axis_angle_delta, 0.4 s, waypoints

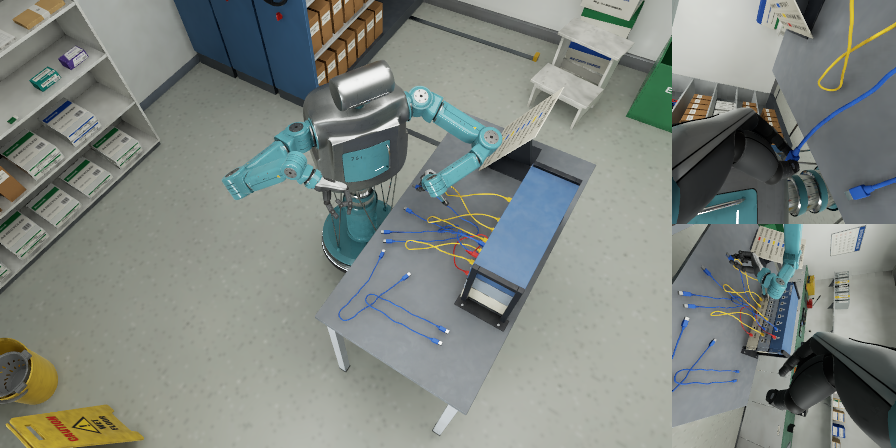R 473 -200 1242, 65 0 -76, 1 100 0, 14, tips 16 26 124, 15 68 125, 6 43 74. L 262 182 921, -32 -37 -87, 75 -67 1, 3, tips 16 -34 124, 17 -58 126, 7 -45 62. Base. Camera 1287 -369 2526, -52 9 -85, 31 95 -9

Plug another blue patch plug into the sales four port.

right position: 0.0 0.0 0.0; gripper: 1.4; thumb: 0.0 0.0 0.0; index: 0.0 0.0 0.0; middle: 0.0 0.0 0.0
left position: 0.9 1.3 9.5; rotation: -0.03 0.03 1.00 11.6; gripper: 0.0; thumb: 0.4 -2.6 -1.1; index: 0.4 2.8 -1.4; middle: 0.0 0.0 0.0
base: 0.0 0.0 0.0
